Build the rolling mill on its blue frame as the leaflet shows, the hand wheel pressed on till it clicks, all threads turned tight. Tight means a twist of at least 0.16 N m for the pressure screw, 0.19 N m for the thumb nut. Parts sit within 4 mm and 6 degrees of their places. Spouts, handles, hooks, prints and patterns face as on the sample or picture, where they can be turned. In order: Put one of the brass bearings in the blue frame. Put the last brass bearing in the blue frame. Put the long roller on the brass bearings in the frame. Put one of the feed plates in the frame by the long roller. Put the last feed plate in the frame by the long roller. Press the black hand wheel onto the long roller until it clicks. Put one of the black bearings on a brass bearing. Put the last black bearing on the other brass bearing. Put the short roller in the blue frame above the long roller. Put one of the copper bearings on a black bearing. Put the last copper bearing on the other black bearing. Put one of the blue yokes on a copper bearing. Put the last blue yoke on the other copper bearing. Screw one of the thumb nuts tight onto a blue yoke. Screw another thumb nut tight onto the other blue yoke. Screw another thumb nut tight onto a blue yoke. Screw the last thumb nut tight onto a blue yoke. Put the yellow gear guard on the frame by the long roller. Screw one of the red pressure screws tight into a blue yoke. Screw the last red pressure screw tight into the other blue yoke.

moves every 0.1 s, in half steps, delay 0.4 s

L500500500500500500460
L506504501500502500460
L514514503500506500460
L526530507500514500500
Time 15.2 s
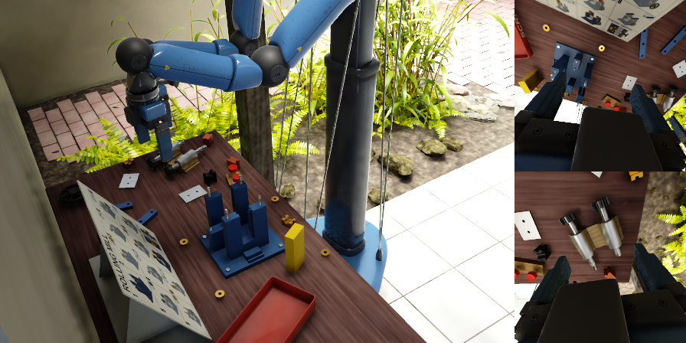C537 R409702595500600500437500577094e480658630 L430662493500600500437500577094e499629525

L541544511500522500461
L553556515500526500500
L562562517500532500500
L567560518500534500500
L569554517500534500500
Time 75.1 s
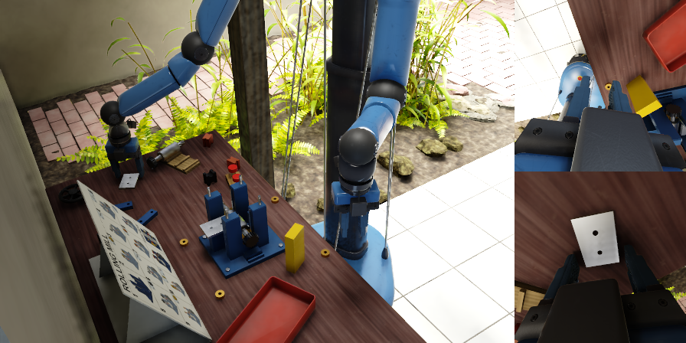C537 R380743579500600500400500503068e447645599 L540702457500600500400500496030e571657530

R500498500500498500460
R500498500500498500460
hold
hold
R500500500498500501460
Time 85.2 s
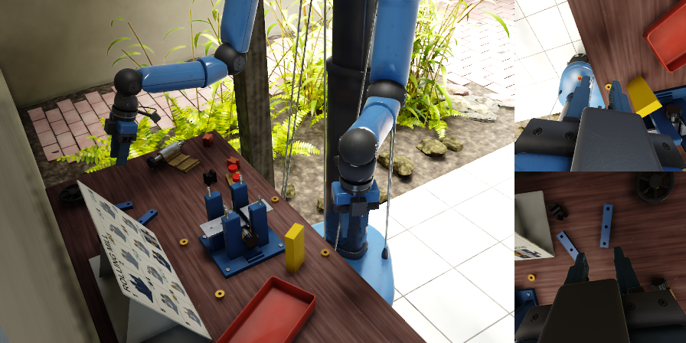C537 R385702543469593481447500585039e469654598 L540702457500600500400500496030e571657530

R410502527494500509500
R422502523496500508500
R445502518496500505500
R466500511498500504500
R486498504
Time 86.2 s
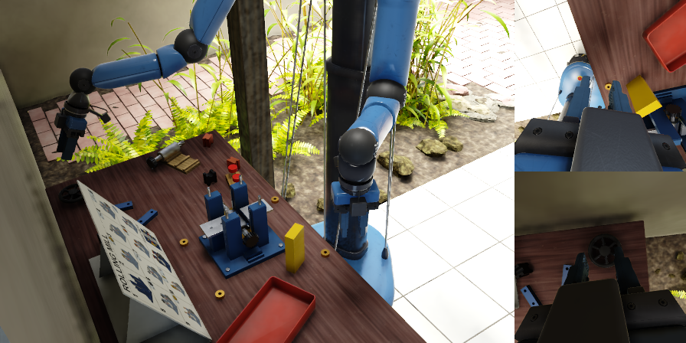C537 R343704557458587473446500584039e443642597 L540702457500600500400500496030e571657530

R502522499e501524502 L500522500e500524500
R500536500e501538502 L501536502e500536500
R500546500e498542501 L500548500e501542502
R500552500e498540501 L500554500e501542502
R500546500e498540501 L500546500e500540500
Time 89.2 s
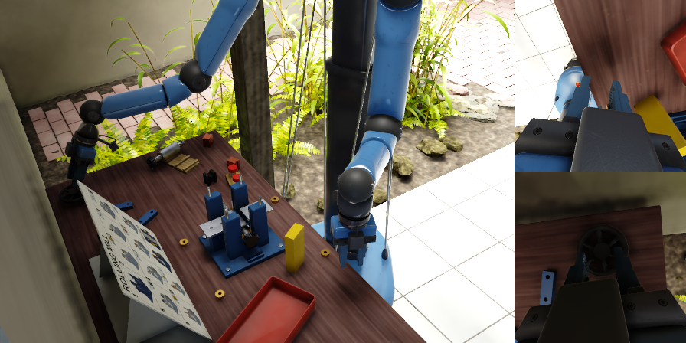C537 R343730557458586472446501584039e443667597 L540727457500600500400500496030e571681530

R496510498
hold
hold
R500498500500500500461
hold
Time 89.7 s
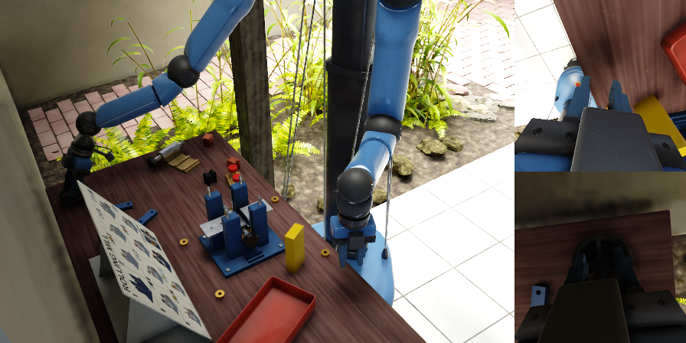C537 R339737554458587473446500584039e435660594 L540727457500600500400500496030e571681530

hold
hold
hold
hold
hold
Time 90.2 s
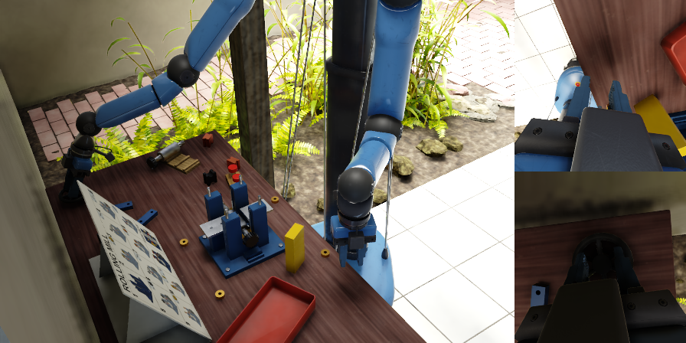C537 R339737554458587473446500584038e435660594 L540727457500600500400500496030e571681530

hold
R505488504
R514478507
R529476504504506495500
R544480502507514488500
R557484498509522482500
R564488495512526478500
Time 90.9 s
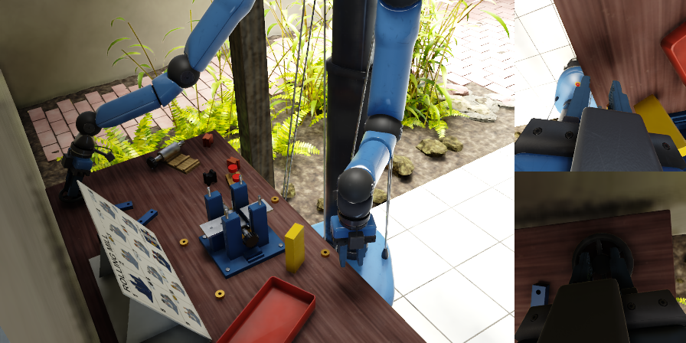C537 R339736555458587473446500584029e436661595 L540727457500600500400500496030e571681530

R566490494512526478500
R567494492511526476500
R568494490508528476500
R568492490507528474500
R568494490506526472500
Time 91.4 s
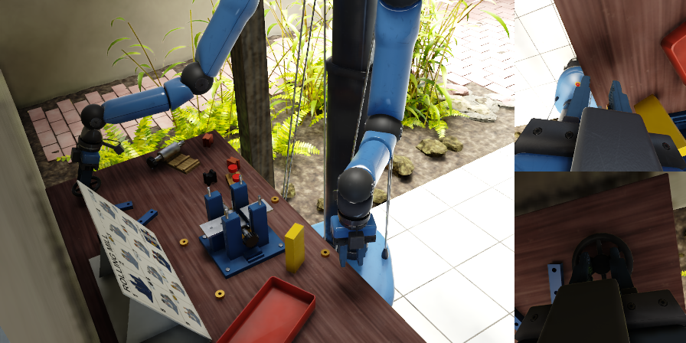C537 R352731555466593485459500591029e445667594 L540727457500600500400500496030e571681530

R567494489504526473500
R567494489504526473500
R569492488502526474500
R568492486499528474500
R568494486498528472500
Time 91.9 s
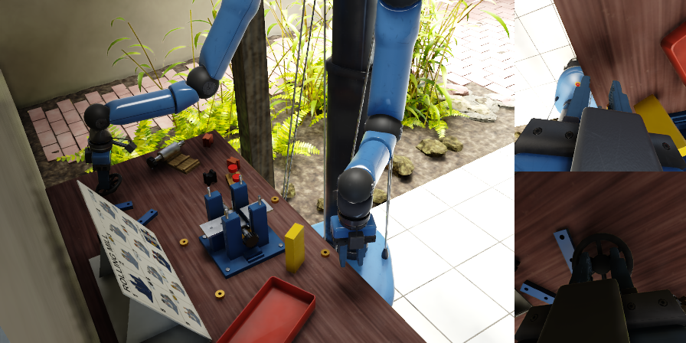C537 R370730552487599498483500599029e449669591 L540727457500600500400500496030e571681530

R568494486497526473500
R568496486497526473500
R568496486495526474500
R565496483493526476500
R567498484492526474500
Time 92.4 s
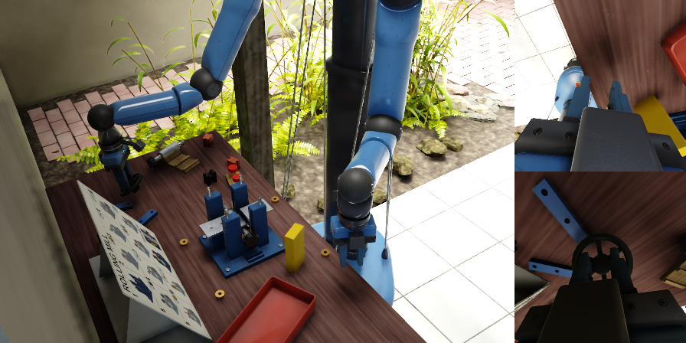C537 R389728549511599499509500600029e451670590 L540727457500600500400500496030e571681530

R565498483491526475500
R564500484489526476500
R564500484489526476500
R564500484487526477500
R563500482486526478500
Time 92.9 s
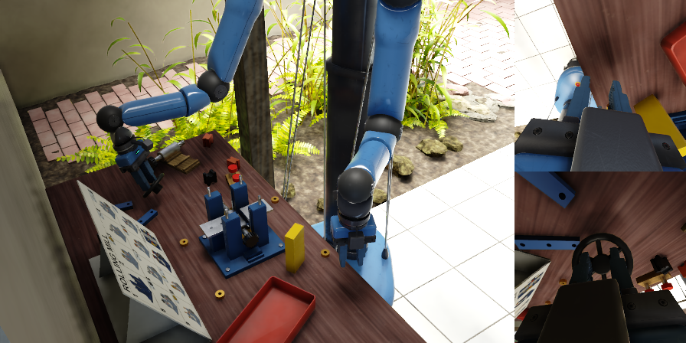C537 R407727544533594488534500594029e457673592 L540727457500600500400500496030e571681530

R563502482486528478500
R563502482486528478500
R562500480482526481500
R562500480481526482500
R560500482481526482500
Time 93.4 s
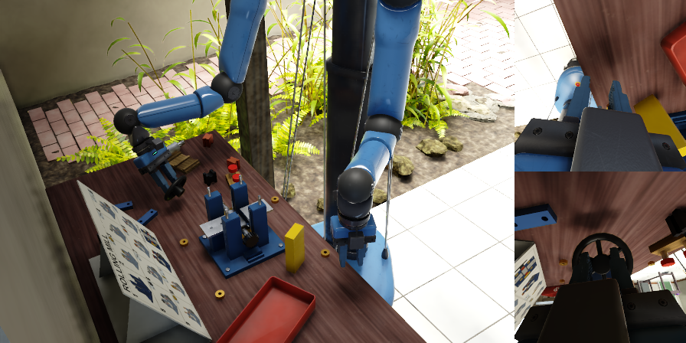C537 R425728539546583468556500583029e467678598 L540727457500600500400500496030e571681530

R560500482481526482500
R559502480479526483500
R556502479478524486500
R545502482484518491500
R529504486489512495500
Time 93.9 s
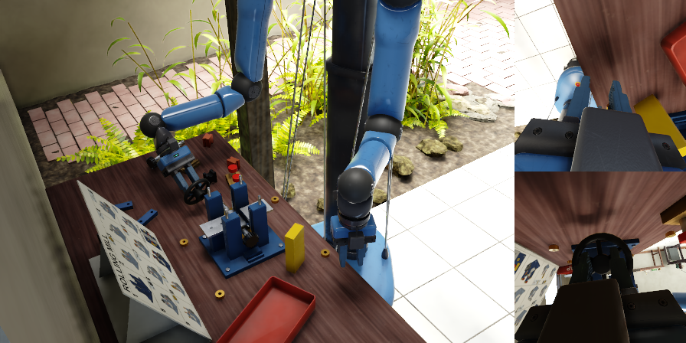C537 R442728534549567444576500565029e482682607 L540727457500600500400500496030e571681530

R514502493495506496500
hold
hold
hold
R502500492498500501500
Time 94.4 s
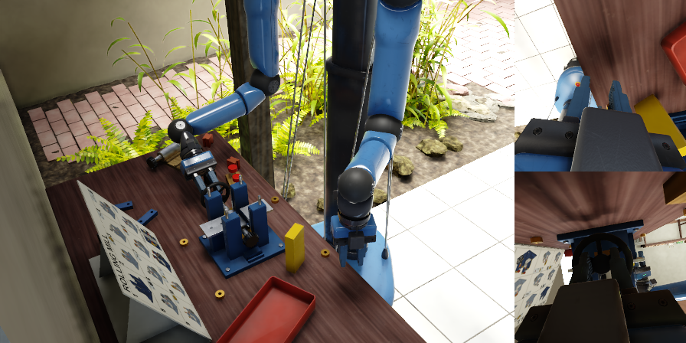C537 R455729528543551425587500550029e495683615 L540727457500600500400500496030e571681530

R506500484497500499500
R508500480
R510500479 L500500500
R513498479
R513498479
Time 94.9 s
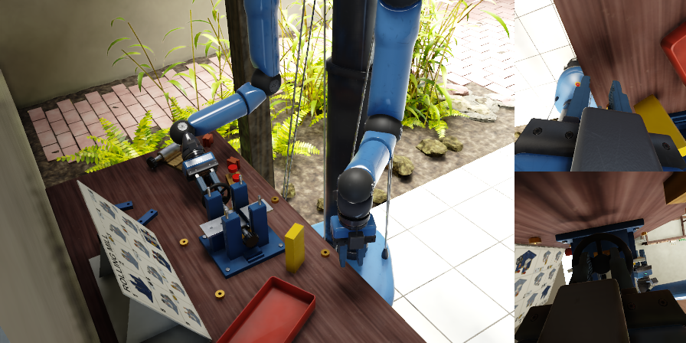C537 R455729528542550425587500549029e496683615 L540727457500600500400500496030e571681530

R512498482
R511500483
R511500483
R511500481
R515502473
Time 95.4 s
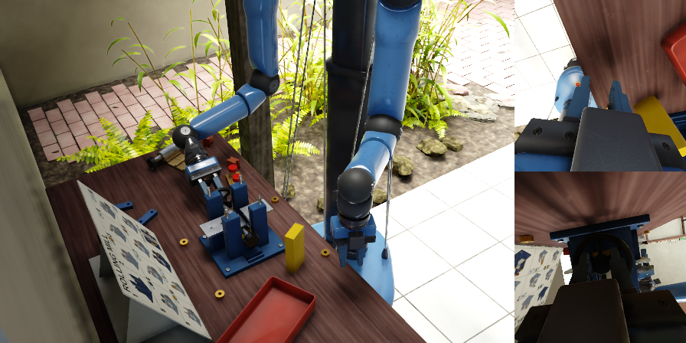C537 R458729522543550424587500549029e494683615 L540727457500600500400500496030e571681530

R519502468
R518504469
R515504473
R507502486
R500502500
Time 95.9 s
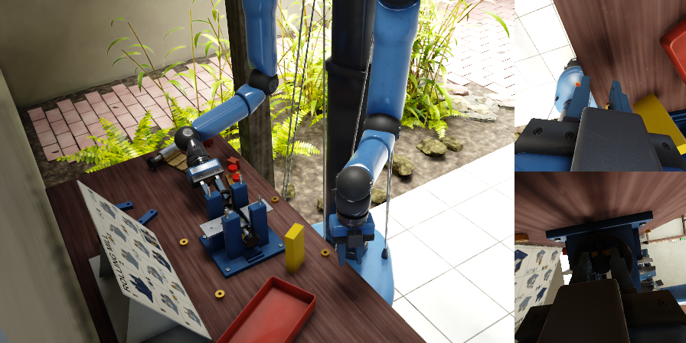C537 R459729519542550424587500549029e494683615 L539726458500600499400500496030e571681531

R500500500
hold
hold
hold
R500500500
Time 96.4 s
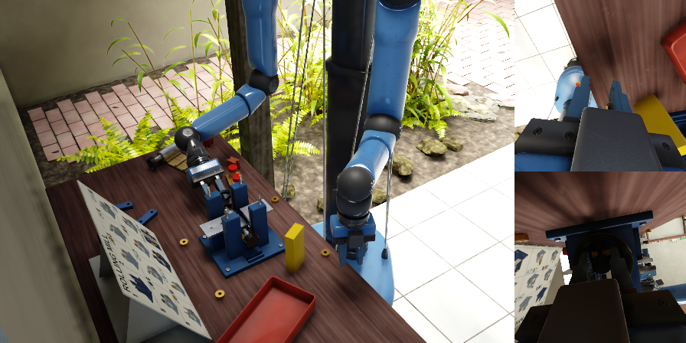C537 R459729519542549424587500549029e494683615 L540727458500600500400500496030e571681530

R498500504
R497500509
R493500512
R495500511
hold
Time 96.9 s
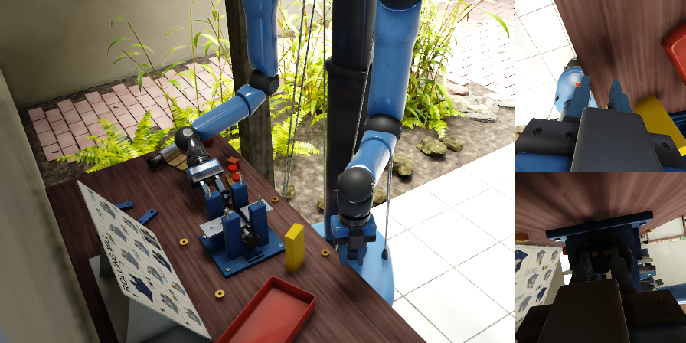C537 R459729519542549424587500549029e494683615 L540727458500600500400500496030e571681530

hold
R499500503
R502500499
R502500496
R504500495
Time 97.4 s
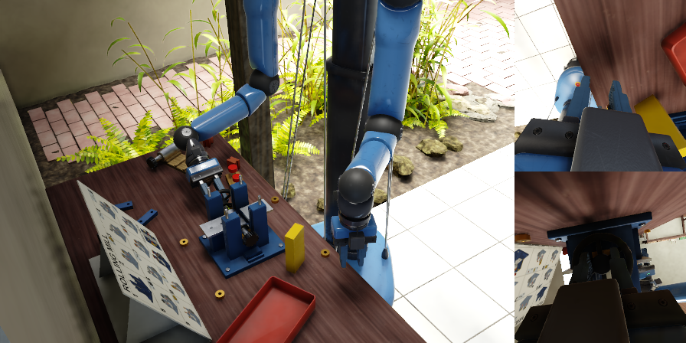C537 R459729520543549424587500549029e494683615 L540727457500600500400500496030e571681530

R504500495
hold
R502500496
hold
hold
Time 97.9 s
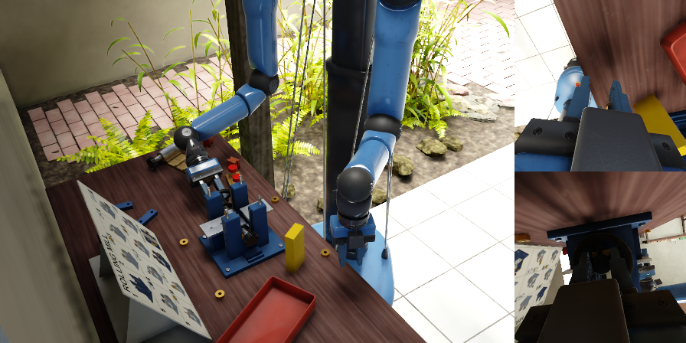C537 R459729520543549424587500549029e494683615 L540727458500600500400500496030e571681531

R502500499500500500510
R502500499500500500509
hold
hold
hold
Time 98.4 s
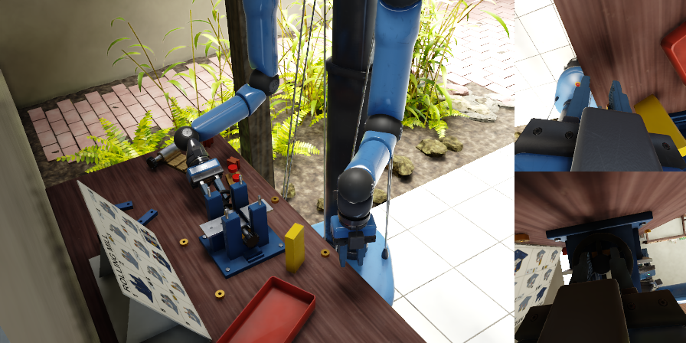C537 R459729520542549424587500549029e494683615 L540727457500600500400500496030e571681530

hold
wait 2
R494494509
R488488518
R481486522501502502500
R469486518504506502500
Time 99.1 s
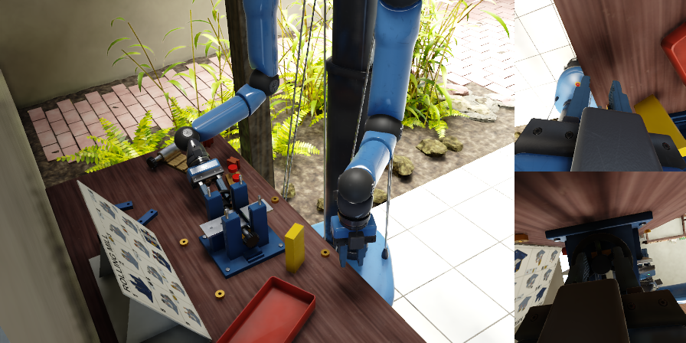C537 R460729519543549424587500549038e494683615 L540727457500600500400500496030e571681530

R450490507509516503500
R429492495514524507500
R419496487517528508500
R415498485517530508500
R415500485519530507500
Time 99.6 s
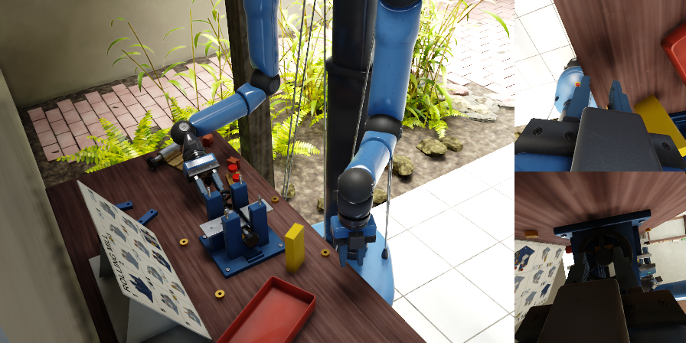C537 R455727524540551424588500547038e495683615 L540727457500600500400500496030e571681530

R415500485519530504500
R417500483519530504500
R417500483519530504500
R418500485520530501500
R418500485520530501500
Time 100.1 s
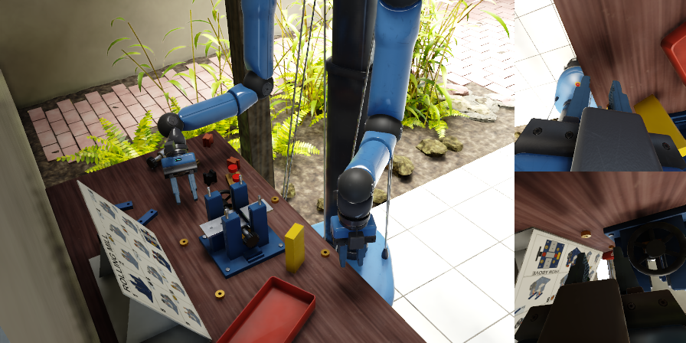C537 R433726521517564425597500523038e488683611 L540727457500600500400500496030e571681530

R418500485520530501500
R419500487519530499500
R419500487519530497500
R421500486519530497500
R423502486518530495500
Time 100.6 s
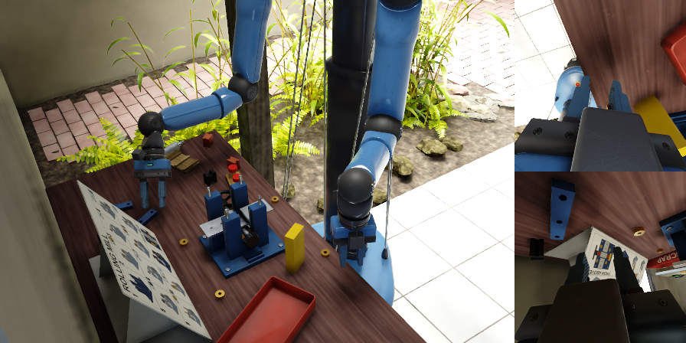C537 R410726517497577437600500495038e476681601 L540727457500600500400500496030e571681530

R431506486516526494500
R451508487512518497500
R472510490506510498500
R488506496503504501500
hold
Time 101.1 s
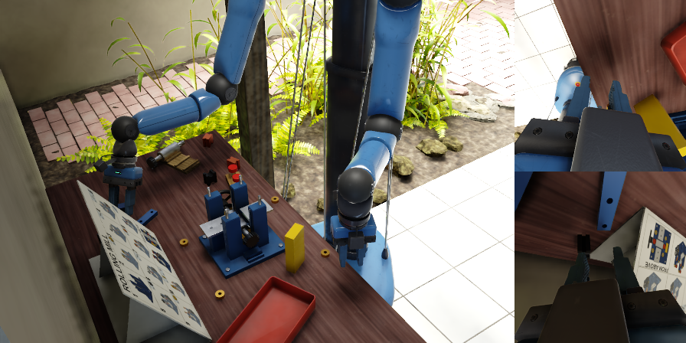C537 R388727513484588455594500467038e460673588 L540727457500600500400500496030e571681530

hold
hold
R499508498
R498518494
R497528488499500498500
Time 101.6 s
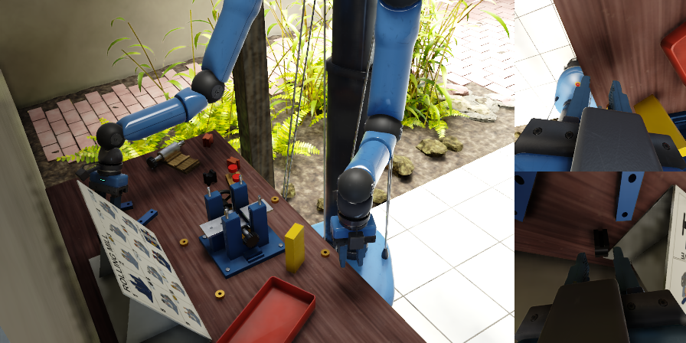C537 R380728511482591462591501458038e453668583 L540727457500600500400500496030e571681530

R494534484
R493532486
R494528487
R496522491
R498516494
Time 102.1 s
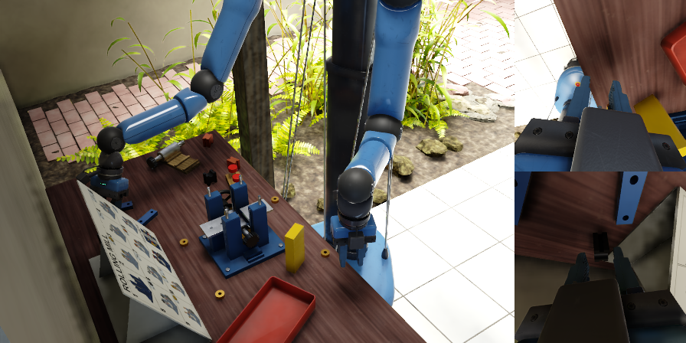C537 R380732509482591462591500458038e452667581 L540727457500600500400500496030e571681530

R501508497
hold
hold
R500500500500502500462
hold
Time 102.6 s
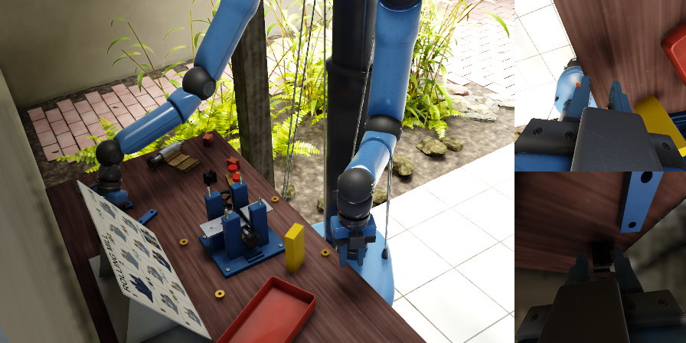C537 R378740506483591461591500458038e448663577 L540727457500600500400500496030e571681530

hold
hold
hold
hold
R502490503
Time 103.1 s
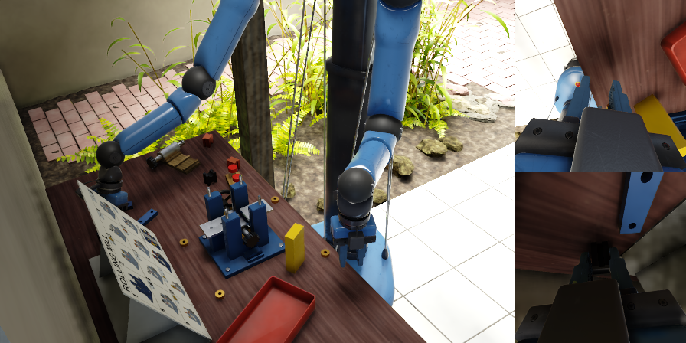C537 R378740506482591462590500457024e448662577 L540727457500600500400500496030e571681530

R503482508
R504478509
R504482509
R501492502
R498504497
hold
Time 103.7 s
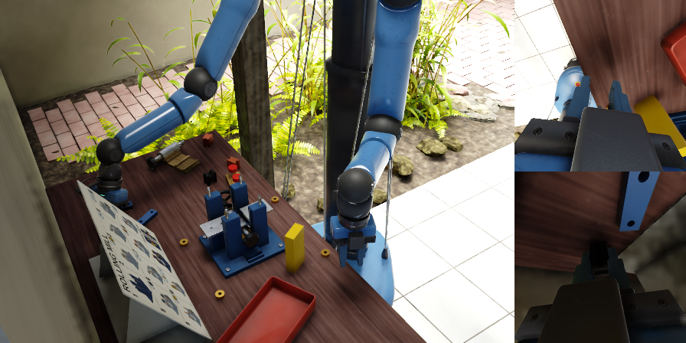C537 R379738507482591462590500457024e449664578 L540727457500600500400500496030e571681530

hold
hold
hold
hold
R500488500e500490500 L500490500e500490500
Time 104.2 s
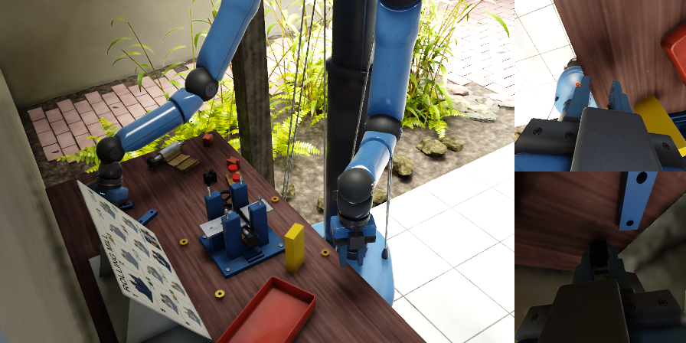C537 R379737507482591462590500457024e450664579 L540727457500600500400500496030e571681530

R500474500e500474500 L500474500e500474500
R500458500e500462500 L500460500e500462500
R501448502e501460502 L501450502e499458498
R503448501e501460502 L501450502e499458498
R501452502e501460502 L501454502e499458498
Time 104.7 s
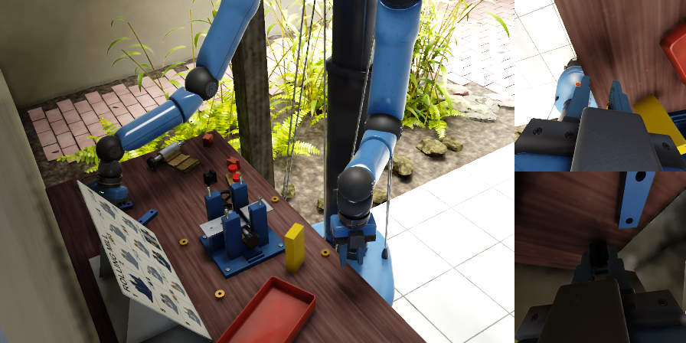C537 R379736507482591462590500457024e450664579 L540725457500600500400500496030e571681530

R500456500e500460500 L500458500e500458500
R500460500e500458500 L500460500e500460500
R500468500e499458498 L500468500e501460502
R500480500e496466498 L501482502e501470502
hold
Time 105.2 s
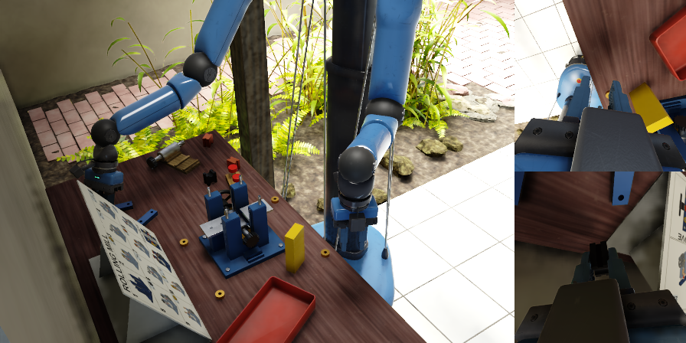C537 R379723507482591462590500457024e450653579 L540712457500600500400500496030e571669530

hold
hold
hold
R511500505500496500500
R522504512500494500500
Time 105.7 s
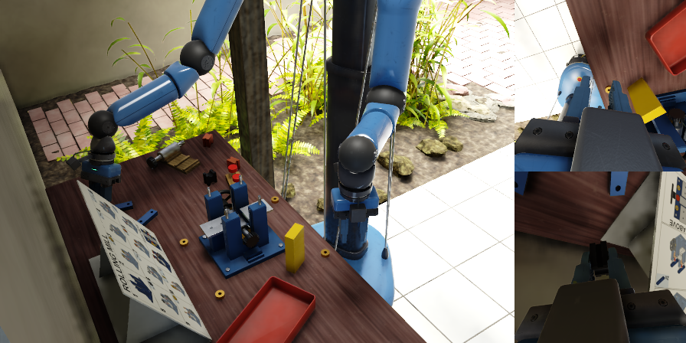C537 R379717507482591462590500457024e449644578 L540707458500600500400500496030e571661531

R538512520500490500500
R553518529500484500500
R568522537500480500500
R577526540500478500500
R582528544500476500500
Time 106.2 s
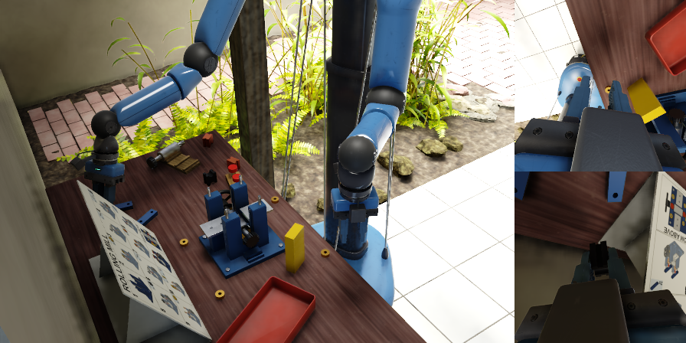C537 R382718509483591461592500460024e451646580 L540707457500600500400500496030e571661531

R582528544500476500500
R582528544500478500500
R582530544500478500500
R582530544499476498500
R578528541499476498500
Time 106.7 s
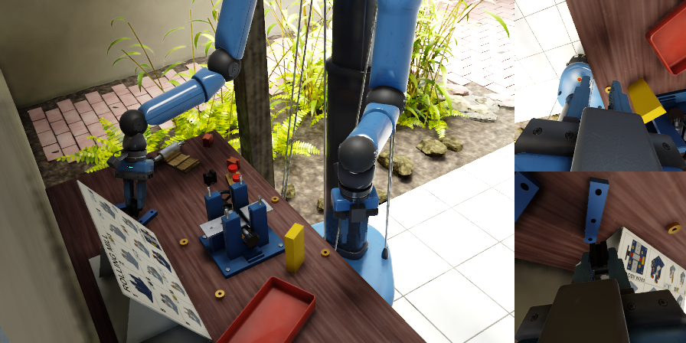C537 R402726519491591459598500480024e466656592 L540707458500600500400500496030e571661531

R571524537500480500500
R560520532500484500500
R542514523500488500500
R526508514500492500500
R512502507
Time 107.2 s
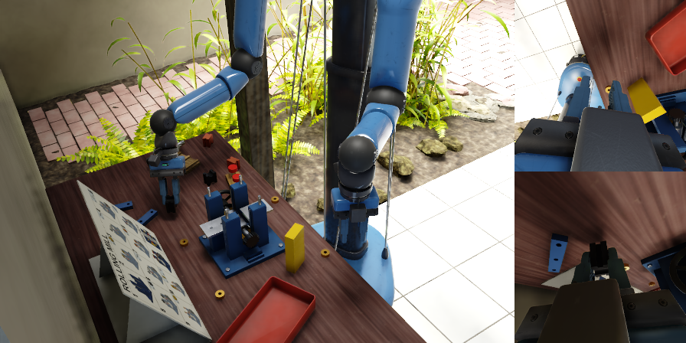C537 R424734531501591458600500501024e482662604 L540707458500600500400500496030e571661531

hold
hold
hold
hold
R500506500499500498500
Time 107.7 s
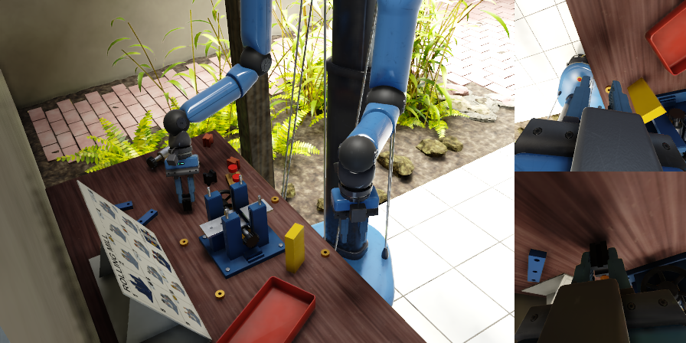C537 R432737535504591458600500509024e489663610 L540707458500600500400500496030e571661531

R500512500
R500516500
R500514500
R500508500
hold
hold
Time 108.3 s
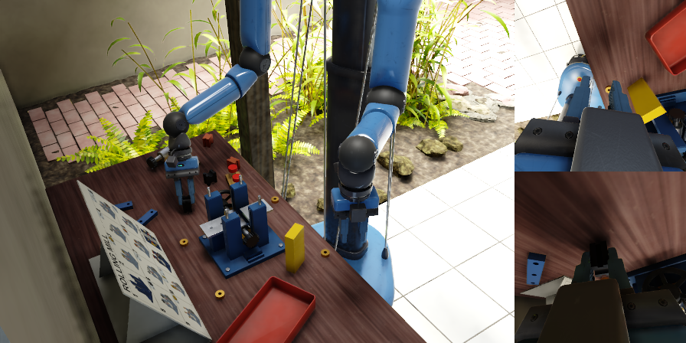C537 R432739535504591458600499509024e488663610 L540707458500600500400500496030e571661531

R501502502500500500512
hold
hold
hold
hold
hold
